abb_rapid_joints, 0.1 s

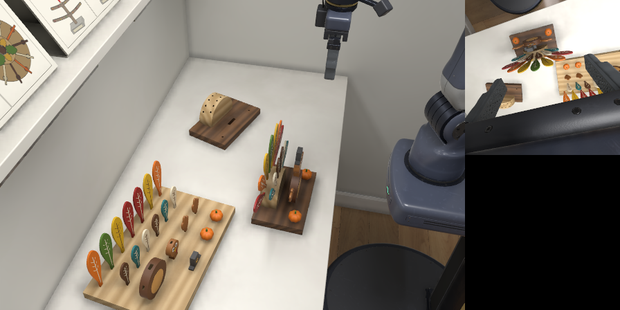R joints -22 6 70 0 104 22, 379 128 547, 0 0 -100, 0 100 0, 110. Torso joints 577. Base. Camera 372 1053 1096, 18 -71 -68, -97 -24 0
MoveAbsJ [-22.1,6.1,69.8,-0.1,104.2,22.1], vmax, fine, tool0;
g_MoveTo 110.0;
Set_torso [577.2];
Set_base [0.0,0.0,0.0];

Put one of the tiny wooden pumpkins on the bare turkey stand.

Set_base [1.3,-0.6,0.2];
